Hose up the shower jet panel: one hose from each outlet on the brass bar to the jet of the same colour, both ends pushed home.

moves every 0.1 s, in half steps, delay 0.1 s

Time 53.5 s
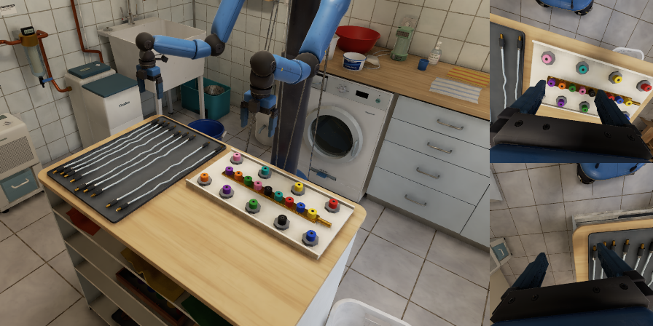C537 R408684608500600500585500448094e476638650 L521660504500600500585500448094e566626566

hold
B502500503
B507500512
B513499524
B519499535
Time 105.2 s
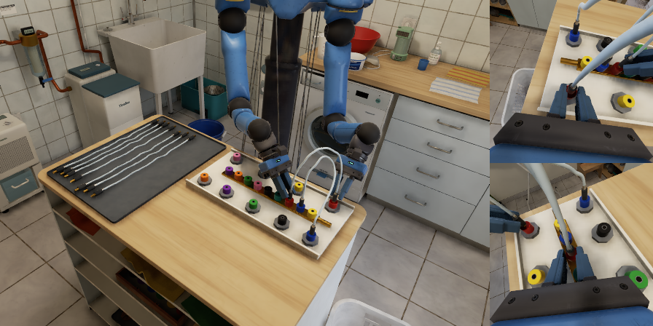C537 R549695462545570445423500437021e507676569 L586695461457571444420499560021e605686566

hold
hold
hold
L500500500
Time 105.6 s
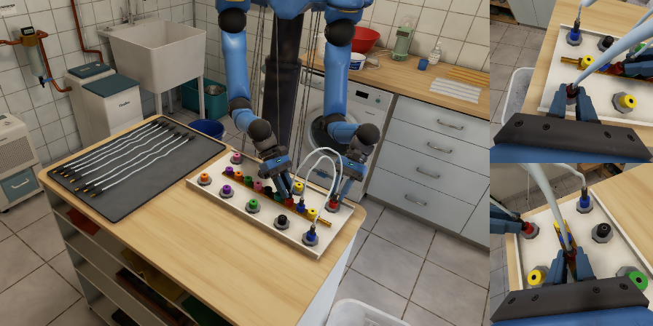C537 R549695461545571445423500437021e507675569 L586695461457571444420499560021e604686566

hold
hold
R505480495 L495478495
R512446484500500500488 L488446485498498501487
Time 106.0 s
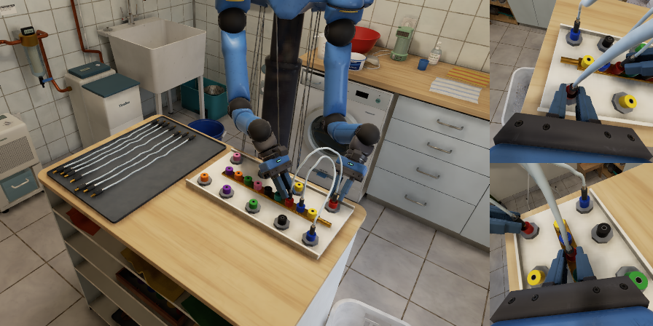C537 R549695461545571445423500437021e507675569 L586695461457571444420499560021e604686566

R512446484 L488446485
R506476492 L494476493
hold
hold
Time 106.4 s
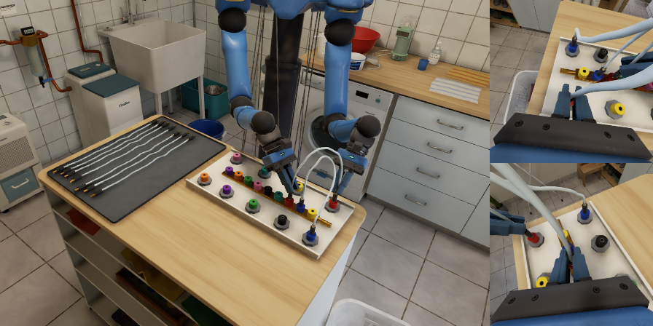C537 R551686459545571445423500437008e508672564 L584686458458571443420500560010e604684561

hold
R501512502 L501512502
R501524502502500499500 L502522501
R498532501504500501500 L502530501504500499500
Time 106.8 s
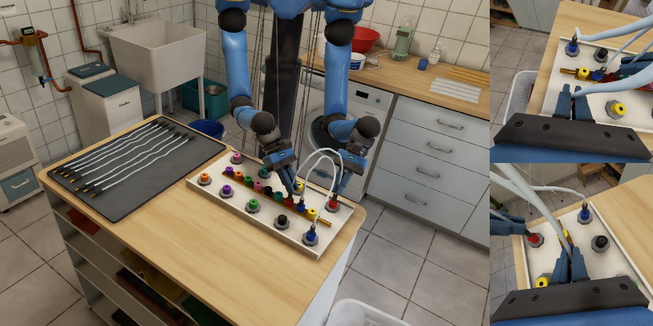C537 R551687459545570445423500437009e508672564 L584687458458570443420500560010e604684561

R499542498507500502500 L501540496508502500500
R501554496511500503500 L498552492512502499500
R502566493514500505500 L497562488512500499500
R503570495516500504500 L497564488512500499500
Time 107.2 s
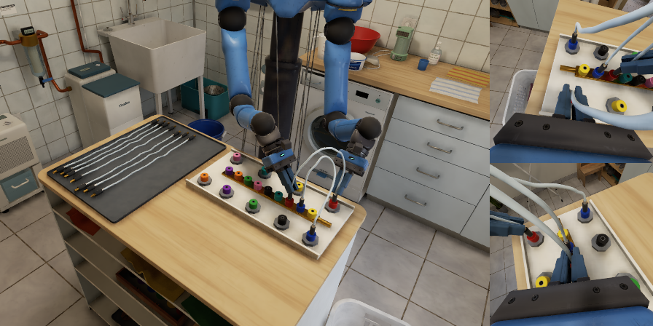C537 R551687459545570445422500437009e508671564 L584688459457571444420499560010e604684561

R501572496 L497566488
R500576494 L494566485512500499500
R500578494516498504500 L489564482514500498500
L491562480
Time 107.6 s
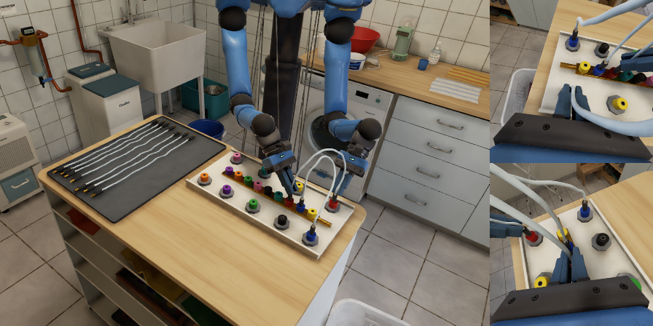C537 R551688459545571445422500437009e508671564 L585689460456571444420498560010e605684562

R501568496 L491558480512500497500
R501548498511498503500 L491538482507500496500
R500528498507500502500 L491518482503500495500
R500520498506500500500 L491510482501500496500
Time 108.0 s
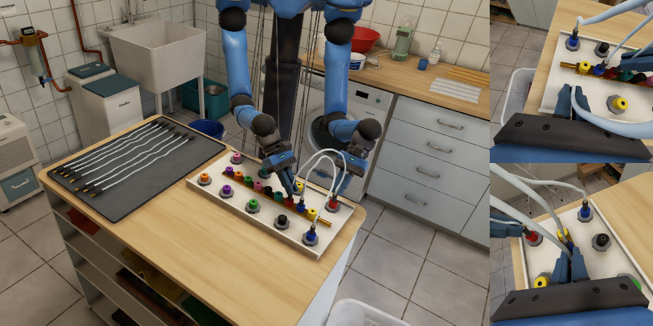C537 R551688459545570445423500437009e508671564 L585690460457571445420498560010e605685562

R500514498 L491504482500500498500
R500512498504498501500 L492506484
hold
R498512499
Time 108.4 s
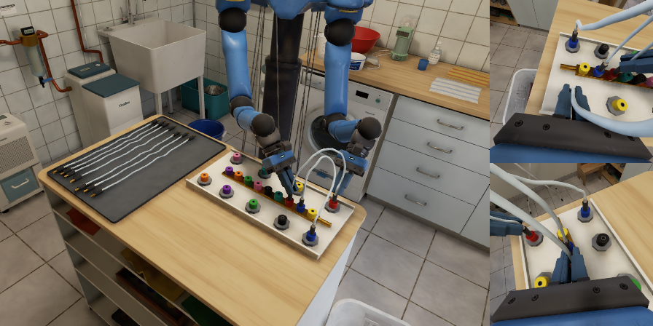C537 R551688459545571445423500436008e508672565 L585688460457571444420499560010e604685562

L493512489
L493512489500500500511
L494506491
L494500493498500499500
hold
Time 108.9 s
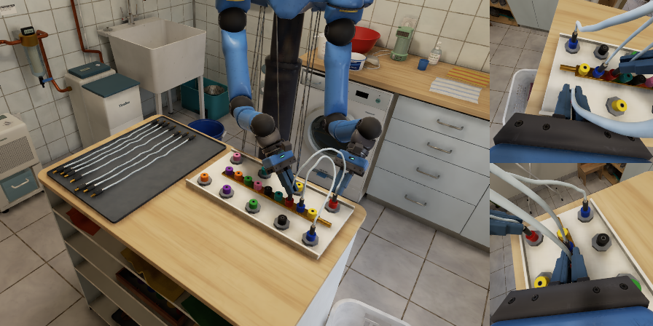C537 R551688459545571446423500436008e508672565 L584688459457571444420499560010e604684562

L497504497
hold
hold
hold
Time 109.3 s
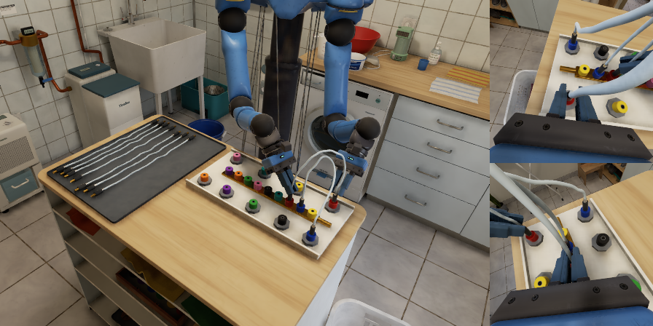C537 R551688459545571446423501436008e508672564 L584688459458571444420500560021e604684562

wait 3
L499502498
hold
hold
L497496495
L494490491500500500489
L496492493
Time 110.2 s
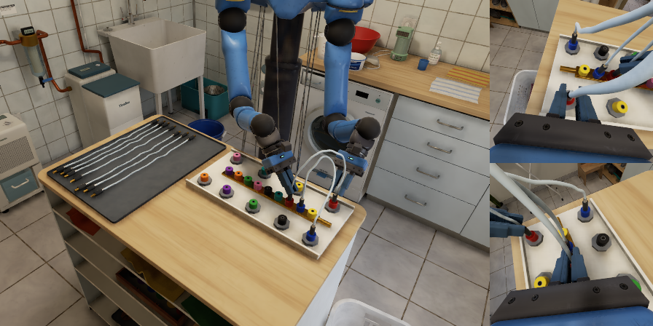C537 R551688459545571446423501436008e508672565 L584688458458571444420500560021e604684561

hold
hold
L499500498500500500497
hold
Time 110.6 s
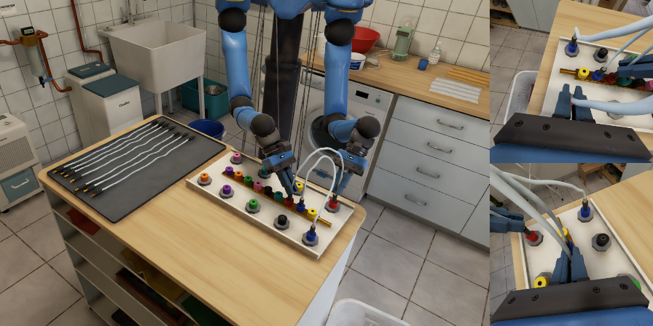C537 R551688459545571446423501436008e508672565 L583686458458571444420500560010e604684560

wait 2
L499502498500500500503
hold
L502510499
L502520501
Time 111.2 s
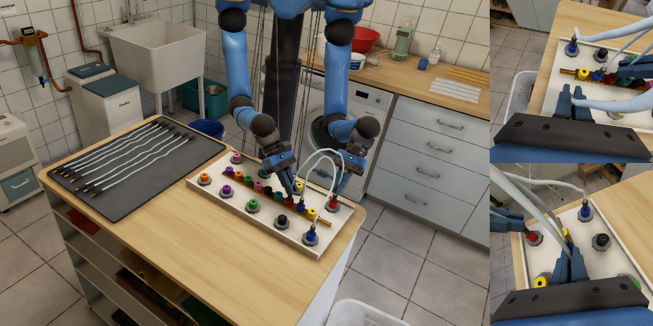C537 R551688459545571446423501436008e508672565 L583687458458571443420500560012e604684560

L501526502504500501497
L501534502
L502536501508498498500
L502536499
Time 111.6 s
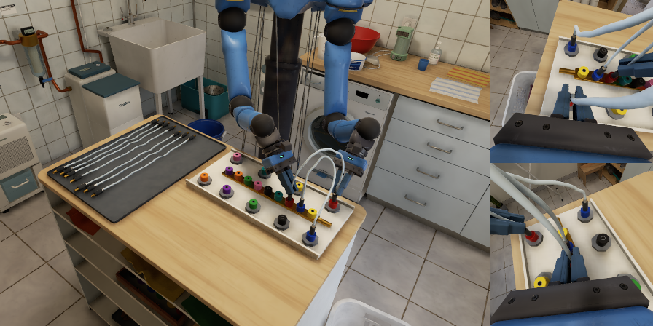C537 R551688459545571445423500436008e508672564 L583687458457570443420500560013e604684561

hold
hold
hold
hold
L501514498503500497500
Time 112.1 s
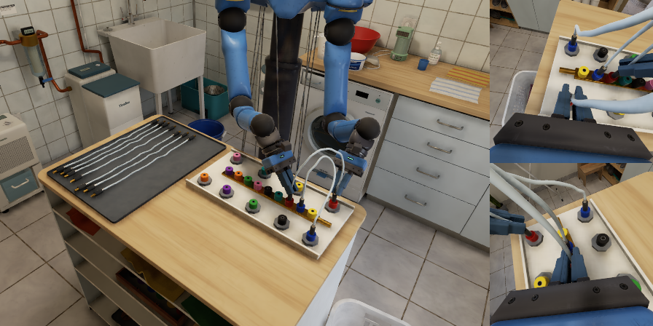C537 R551688459545570445423500436008e508672565 L583688458457570443420499560011e604684561

L501498498501500498496
L501494496
L499494498
hold
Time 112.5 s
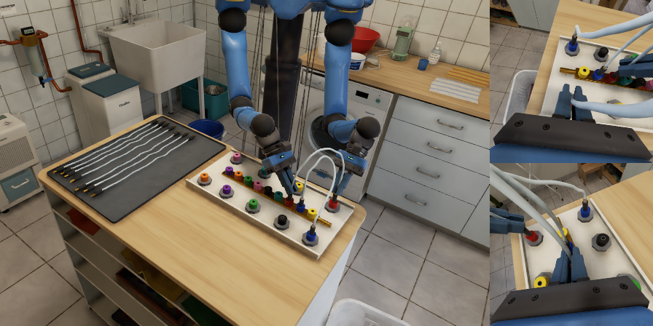C537 R551688459545571446423501436008e508672565 L583687458458571444420500560009e604684561

hold
hold
L501506498
L501516498
L500524500502500499500
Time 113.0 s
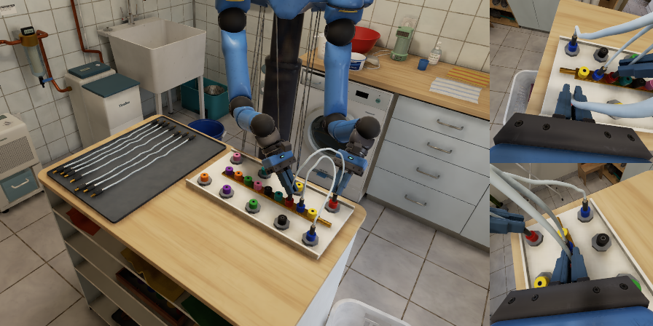C537 R551688459545571446423501436008e508672565 L583687458458571444420500560009e604684561

L501534502506500500500
L501536502508500500500
hold
L500536500
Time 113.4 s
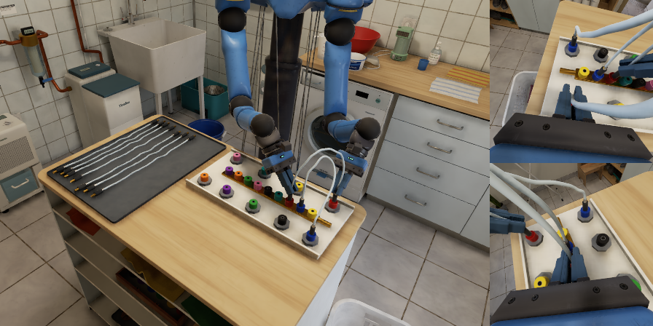C537 R551688459545571445423500436008e508672564 L583687458457570443420499560009e604684561

hold
hold
L501546502510500497500
L501558502512500497500
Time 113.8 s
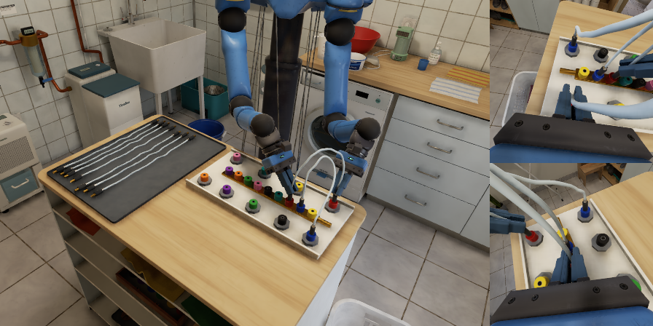C537 R551688459545570445423500436008e508672565 L583688458457570443420500560009e604684561

L501558502514500498500
L503560503
L501564504
L499566504
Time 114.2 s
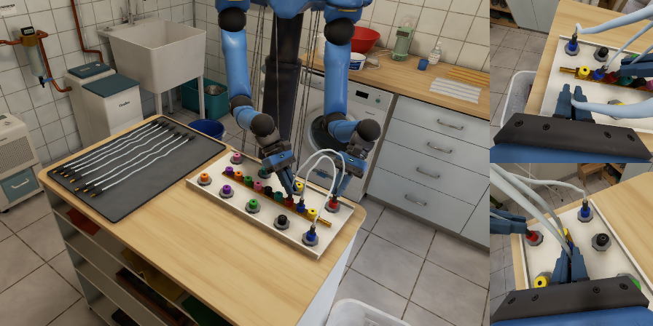C537 R551688459545570445423500436008e508672565 L583689458456569443420499560009e604684561

L499568504515500496500
L501564504
L501548502513500495500
L500532500509500496500
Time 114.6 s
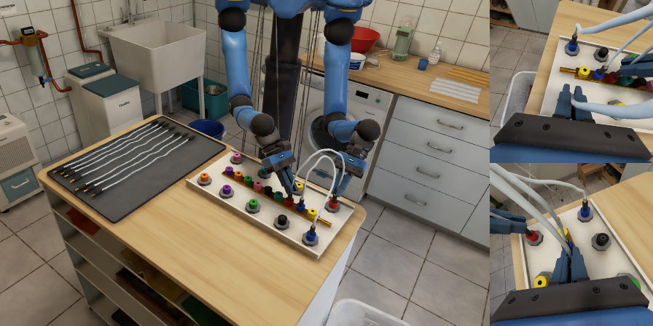C537 R550688459545570445423500436008e508672565 L583689458456569443420499560009e604684562

L500522500507500496500
L500514500505500497500
hold
hold
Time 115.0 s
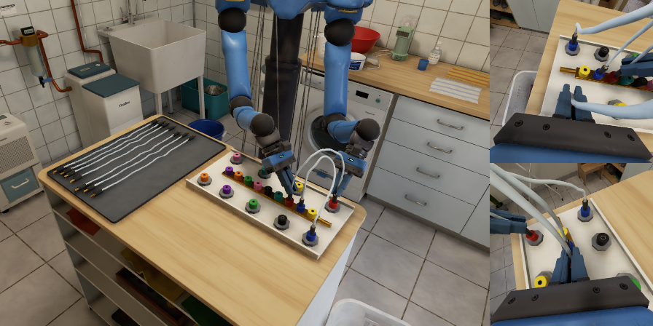C537 R550688459545571446423500436008e508672565 L583689458457570443420500560009e604684562

R499512498502500501512 L500514500504500499512
hold
hold
hold
hold
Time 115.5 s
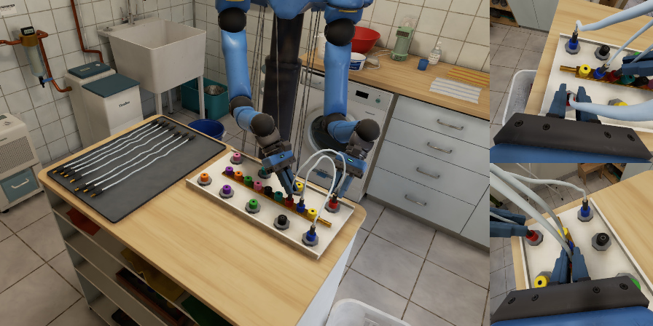C537 R550689459545571446423500436018e508672565 L584690458457571444420499560021e604684562

hold
R499498504 L502496506
R486492518 L513490519
R472484534 L526486535
